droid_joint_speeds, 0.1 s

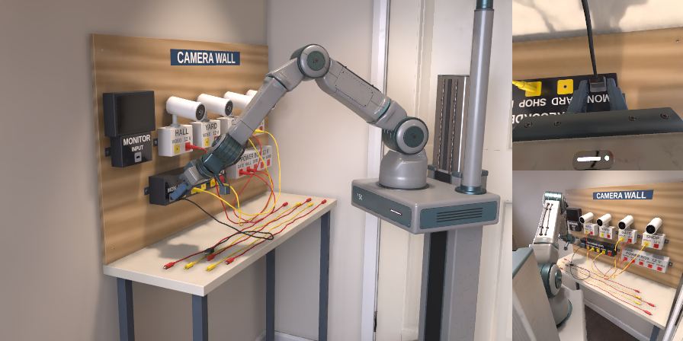R joints 9 50 9 90 89 -38 -61, 743 -149 163, 50 -56 -66, 74 67 -1, 29. Torso joints 539. Base. Camera 1076 1418 542, -34 -92 -19, -94 35 0

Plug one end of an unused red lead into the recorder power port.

[-0.19, -0.32, 0.03, 0.50, -0.09, -0.13, 0.33, 0.74, -0.001, 0.000, 0.000, 0.00]
